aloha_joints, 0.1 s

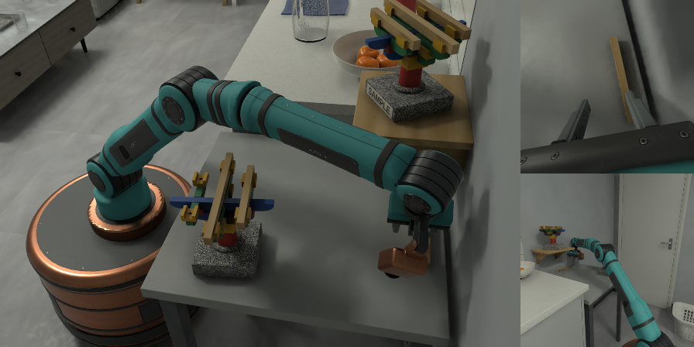R joints 31 42 50 22 98 67, 921 -411 63, 4 41 -91, 99 -11 -1, 55. Base. Camera 762 -1138 805, -15 76 -64, 99 14 -7
[0.533, 0.740, 0.865, 0.388, 1.710, 1.166, 0.50, 0.000, 0.000, 0.000]

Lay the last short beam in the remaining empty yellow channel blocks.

[0.507, 0.751, 0.875, 0.405, 1.682, 1.185, 0.50, 0.000, 0.000, 0.000]
